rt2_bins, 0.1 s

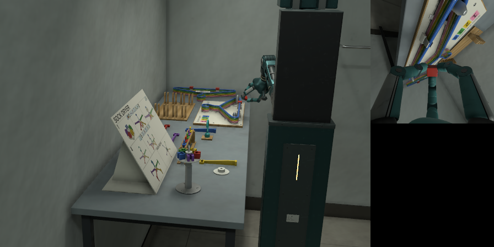R 540 188 963, 38 64 -66, 2 71 70, 23, tips 0 -20 151, 17 10 151, -17 10 151. Base. Camera -1723 239 1528, 95 11 -30, 12 -99 1

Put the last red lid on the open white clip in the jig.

0 128 132 124 104 126 160 241 128 128 128 128 128 128 127 129 128 128 128 128
